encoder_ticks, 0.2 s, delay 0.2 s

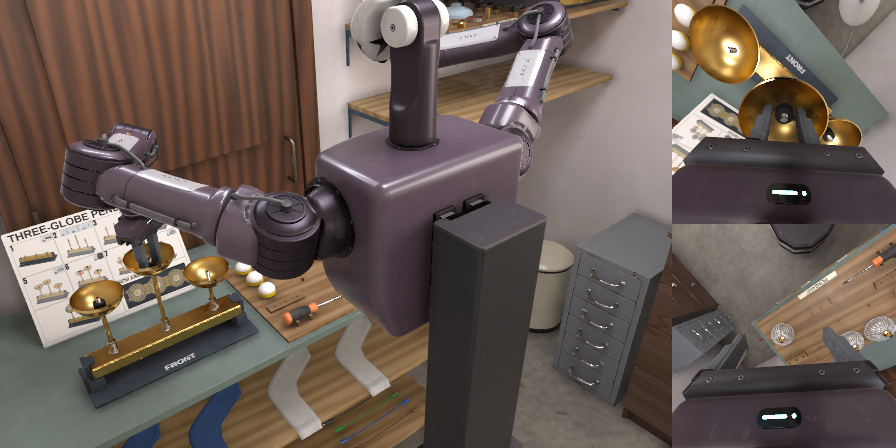R joints -23 129 23 109 -76 32 156, 424 -369 365, -7 -3 -100, 48 88 -6, 110. L joints 109 40 -119 75 -77 18 159, 573 305 268, 0 0 -100, -59 81 0, 34. Torso joints 855. Base. Camera -532 541 933, 72 -49 -49, -58 -82 -4
1782,3515,2306,3291,1185,2410,3828,110,3286,2506,691,2902,1171,2251,3862,34,855,0,0,2048

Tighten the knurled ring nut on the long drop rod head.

1781,3515,2306,3290,1185,2410,3828,110,3285,2506,691,2902,1170,2251,3861,0,855,0,0,2048
